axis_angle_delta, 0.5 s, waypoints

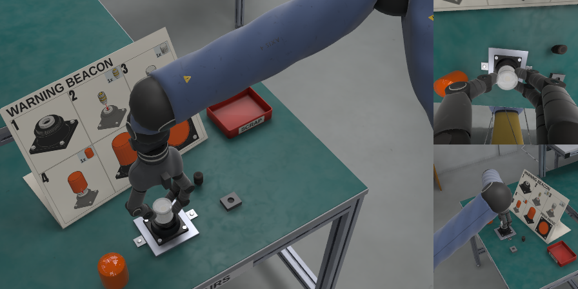R 724 45 86, 0 -1 -100, -3 -100 1, 30, tips 0 -26 176, 15 26 177, -15 26 178. Camera 89 351 1080, 54 -38 -75, -58 -81 -1

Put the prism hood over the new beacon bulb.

position: -0.1 -0.1 0.5; rotation: 1.00 -0.01 0.00 0.2; gripper: 1.5; thumb: 0.0 2.8 -1.2; index: 0.0 -2.2 -0.7; middle: 0.0 -2.3 -0.8
